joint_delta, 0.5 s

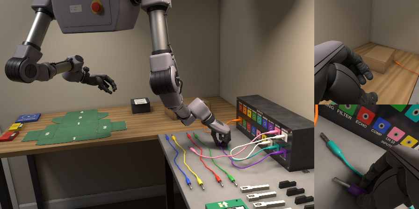R joints -23 9 74 -40 -44 105, 251 -429 14, 9 2 -100, 32 -95 1, 7, tips 14 32 124, 21 54 125, 5 53 124, -11 40 59, -27 38 54. L joints -43 5 135 52 -46 -11, 258 131 253, 11 -66 -75, -97 8 -21, 22, tips 15 -28 124, 22 -65 125, 5 -66 125, -11 -40 66, -27 -38 59. Torso joints 685. Base. Camera -987 -615 596, 89 36 -29, 36 -93 -6

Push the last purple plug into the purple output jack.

R503499488491504509505t500497500i500502500m500502500r500500502l500500500 L499501501500500501501t500500501i500500500m500499499r500500500l500500500 B500500500
